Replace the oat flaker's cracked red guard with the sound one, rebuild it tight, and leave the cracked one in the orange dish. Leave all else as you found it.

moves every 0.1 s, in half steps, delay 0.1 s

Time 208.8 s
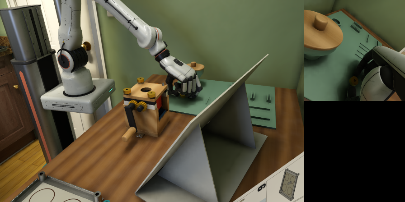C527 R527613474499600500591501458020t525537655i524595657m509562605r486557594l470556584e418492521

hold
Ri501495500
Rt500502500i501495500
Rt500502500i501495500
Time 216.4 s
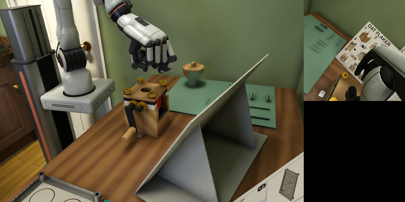C527 R496565430500600501591500458019t524538655i524595657m509562605r486557594l469556584e404490522

hold
hold
Rt505503501i499504502m500500502
Rt536521503i498528510m499503524r500499507l501500502
Rt562547492i499568506m497538563r498513549l499500523
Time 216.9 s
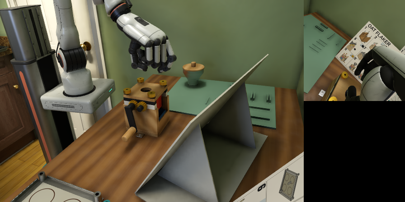C527 R496565430500600501591501459019t527539655i524598658m509562607r486557594l469556584e404490522

Rt563570472i506587490m496612563r491572577l490531557
Rt531580454i514571477m498641521r490634545l476590552
Rt497567454i512536479m501617475r492626502l474610516
Rt483540472i509513489r497572474l482581485
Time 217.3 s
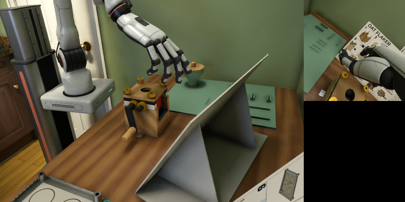C527 R497565430500600501591501459048t598620624i532691649m505686670r477656669l454613649e404490521

Rt490513491i502499501m501514487r500518488l495531483
Rt497491508i493468525m499470521r501491506l500504497
Rt493468518i487422539m499403529r503436524l504470517
Rt476449518i489390529m501359484r508377494l514418513
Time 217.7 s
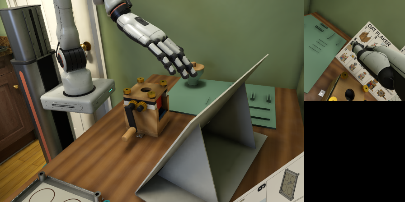C527 R496565430500600501591501459028t583640612i532680660m506698662r476688654l444666630e404490522

Rt458438503i496405508m503386441r509380442l523395471
Rt459451491i501446496m503444432r506429430l519422445
Rt474469492i501485497l513472448
Rt487486494i499499500r501498488l505497479
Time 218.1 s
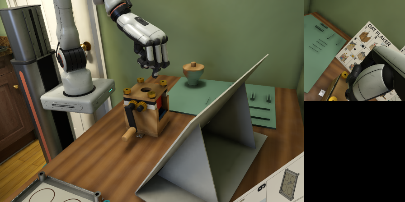C527 R496565430500600501591501459000t540572620i524575679m508563612r485557605l467555601e404490522

Ri500497499m500499497r500500492l502499492
R490500497500500498500t496497498i500495499r500501493l500500495
R470498490499500492500t498498499i501495498m500500499
R449498481498500486500
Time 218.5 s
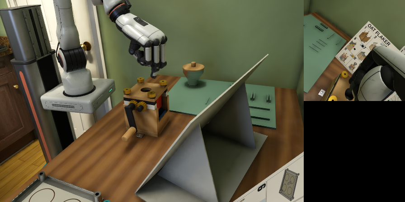C527 R495565430501600501591499459000t531564615i524572678m509561606r486557594l468555586e404490522

R432500475497500482500
R425500472497500478500
R423500473497500478500
R426500474499502480500i499502501
